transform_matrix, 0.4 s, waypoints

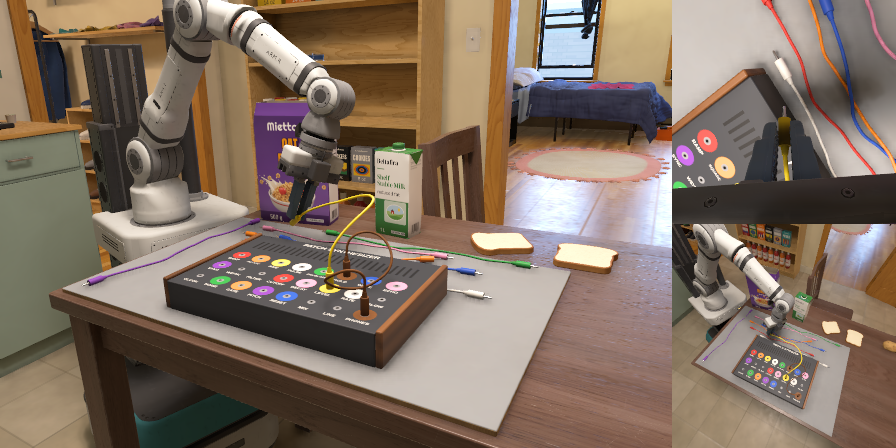R 579 65 109, -19 -27 -94, 15 94 -30, 11. Base. Camera 1381 -498 392, -74 61 -30, 64 77 -3
matrix: -0.970 0.148 -0.191 0.579 0.196 0.943 -0.269 0.065 0.140 -0.298 -0.944 0.109; gripper: 0.011
base: 0.000 0.000 0.000

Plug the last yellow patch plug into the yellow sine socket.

matrix: -0.928 0.308 0.210 0.615 0.244 0.928 -0.283 0.036 -0.282 -0.211 -0.936 0.130; gripper: 0.000
